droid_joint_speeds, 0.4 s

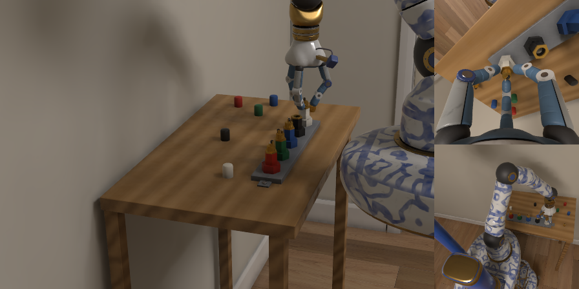R joints 13 28 -30 118 22 38 -82, 377 -243 70, 1 0 -100, 91 42 0, 27, tips 0 -21 146, 19 11 146, -18 10 146. Torso joints 511. Base. Camera -12 1306 625, 34 -86 -38, -93 -35 -3

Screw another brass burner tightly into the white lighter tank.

[-0.02, -0.02, -0.03, -0.01, -0.01, 0.03, 0.05, 0.95, 0.000, 0.031, -0.010, -0.035, -0.019, -0.014, 0.036, -0.021, -0.015, 0.000, 0.000, 0.000, 0.000]
